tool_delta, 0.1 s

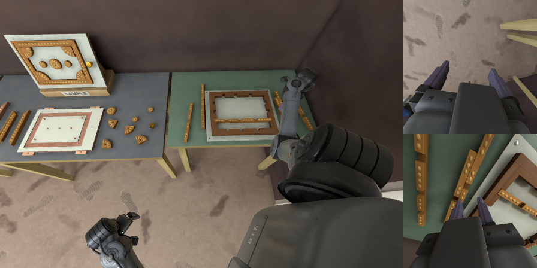R 461 739 533, -1 100 -1, -74 -1 -67, 35. L -319 811 -59, 0 100 0, 54 0 84, 94. Base. Head -58 64. Camera 1638, 0 90 44, 100 0 0

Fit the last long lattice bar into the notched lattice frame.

R519463499501500518500 L500500500 B500500500
